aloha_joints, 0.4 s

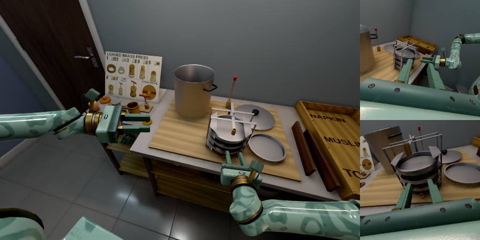R joints 73 25 -116 115 9 -100 -40, 487 -44 953, 94 21 -26, 23 -97 2, 36. L joints 77 97 -96 131 -163 -30 67, 381 240 1113, 50 -86 -14, -87 -50 1, 36. Torso joints 370. Base. Camera 132 31 1412, 68 27 -68, 37 -93 0
[1.340, 1.687, -1.682, 2.280, -2.845, -0.518, 1.176, 0.33, 1.270, 0.444, -2.021, 2.010, 0.153, -1.751, -0.706, 0.33, 0.370, 0.000, 0.000, 0.000]

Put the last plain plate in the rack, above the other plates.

[1.340, 1.688, -1.680, 2.283, -2.848, -0.515, 1.179, 0.33, 1.531, 0.626, -2.211, 1.897, -0.071, -0.995, -0.872, 0.33, 0.369, 0.000, 0.000, 0.000]
